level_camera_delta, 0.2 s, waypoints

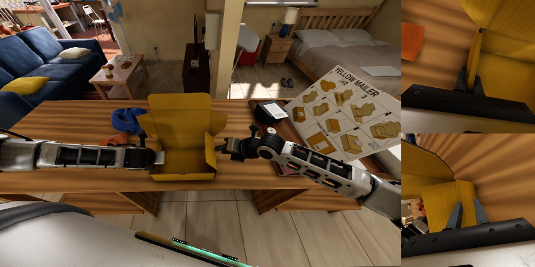R 84 464 304, -53 73 43, 81 58 2, 27. L -189 523 302, -1 86 51, 100 0 2, 9. Base. Head 14 50. Camera 1348, 0 76 65, 100 0 0

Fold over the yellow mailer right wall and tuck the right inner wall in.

R474491501500500495512 L501507500499500500491 B500500500 E499499
